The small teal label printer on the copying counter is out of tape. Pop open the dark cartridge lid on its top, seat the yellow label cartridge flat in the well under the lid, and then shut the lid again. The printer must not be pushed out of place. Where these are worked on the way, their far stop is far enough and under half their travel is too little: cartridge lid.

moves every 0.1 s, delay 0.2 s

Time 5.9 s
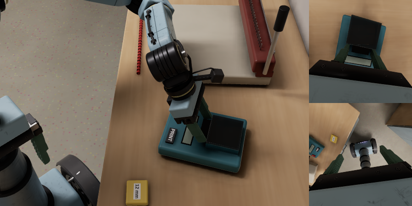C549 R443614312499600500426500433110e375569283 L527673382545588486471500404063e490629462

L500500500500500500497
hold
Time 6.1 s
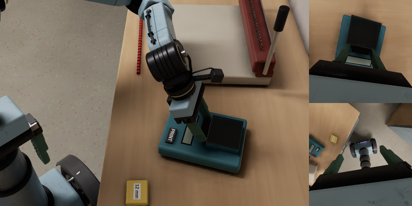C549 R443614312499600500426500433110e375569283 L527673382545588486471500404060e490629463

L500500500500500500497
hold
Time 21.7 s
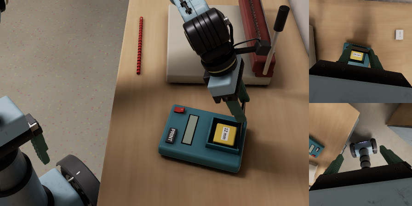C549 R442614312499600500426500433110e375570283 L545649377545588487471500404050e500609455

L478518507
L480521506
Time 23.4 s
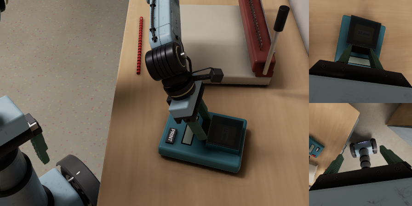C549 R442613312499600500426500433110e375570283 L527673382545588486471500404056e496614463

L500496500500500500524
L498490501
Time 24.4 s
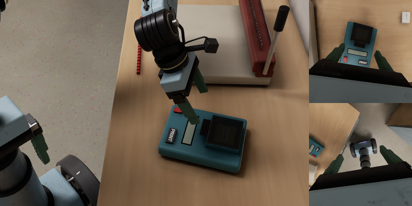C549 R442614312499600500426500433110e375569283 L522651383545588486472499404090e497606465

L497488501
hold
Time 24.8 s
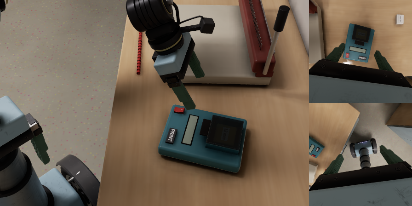C549 R442614312499600500426500433110e375569283 L519642384545588487472500404090e498604465

hold
hold
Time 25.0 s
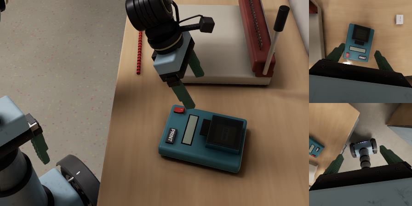C549 R442614312499600500426500433110e375569283 L519641384545588487472500404090e498604465

hold
hold
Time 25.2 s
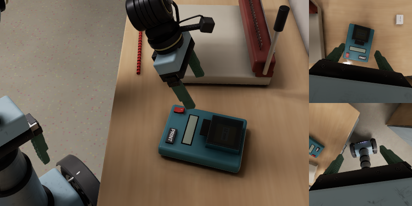C549 R442614312499600500426500433110e375569283 L519641384545588487472500404090e498604465

hold
hold
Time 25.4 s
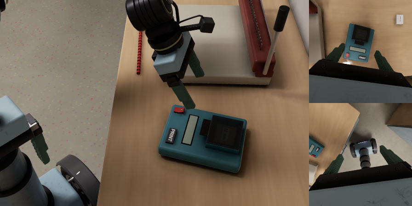C549 R442614312499600500426500433110e375569283 L519641384545588487472500404090e498604465

hold
hold
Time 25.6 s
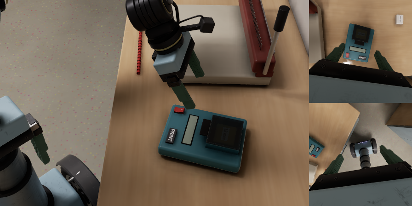C549 R442614312499600500426500433110e375569283 L519641384545588487472500404090e498604465

done
